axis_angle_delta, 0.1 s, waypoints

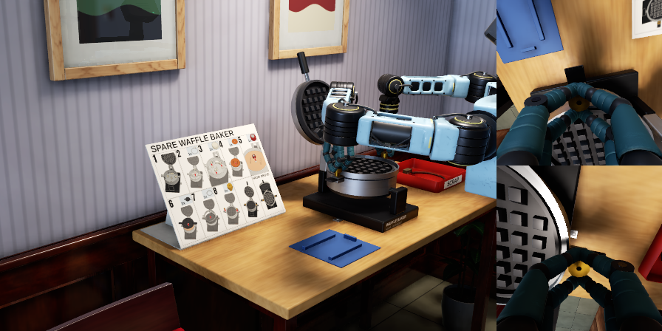R 498 -131 174, 0 0 -100, 21 -98 0, 0, tips 20 -3 130, 19 4 130, -19 3 130, -19 -3 129. L 500 125 175, 0 0 -100, 97 -23 0, 0, tips 19 2 129, 19 -5 131, -19 -6 130, -19 5 131. Base. Camera -495 1502 664, 68 -68 -28, -71 -71 1

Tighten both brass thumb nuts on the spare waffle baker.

right position: 0.1 0.0 0.1; rotation: 0.00 0.00 -1.00 39.5; gripper: 0.0; thumb: -0.1 1.1 -0.5; index: 0.0 -1.7 -1.0; middle: 0.0 -1.7 -1.0; ring: 0.0 1.4 -0.8
left position: 0.1 0.0 0.1; rotation: 0.00 0.00 -1.00 39.5; thumb: -0.1 -0.8 -0.4; index: 0.0 1.8 -1.0; middle: 0.0 1.7 -0.9; ring: 0.0 -1.9 -1.1
base: 0.0 0.0 0.0
